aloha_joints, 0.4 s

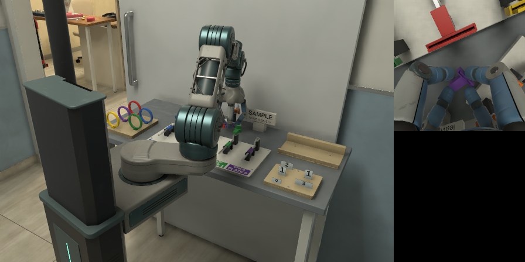R joints 55 -78 33 89 0 58 -8, 555 33 52, 0 0 -100, 85 52 0, 30, tips 0 -24 158, 25 0 159, 0 25 158, -25 0 160. Torso joints 574. Base. Camera -541 -725 682, 68 58 -45, 65 -76 1
[0.967, -1.365, 0.576, 1.556, -0.004, 1.007, -0.147, 0.19, 0.000, -0.024, 0.158, 0.025, 0.000, 0.159, 0.000, 0.025, 0.158, -0.025, 0.000, 0.160, 0.574, 0.000, 0.000, 0.000]

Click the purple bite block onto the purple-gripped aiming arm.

[0.988, -1.334, 0.431, 1.548, -0.006, 1.160, 0.120, 0.19, 0.000, -0.024, 0.158, 0.018, 0.000, 0.157, 0.000, 0.024, 0.157, -0.017, 0.000, 0.157, 0.574, 0.000, 0.000, 0.000]
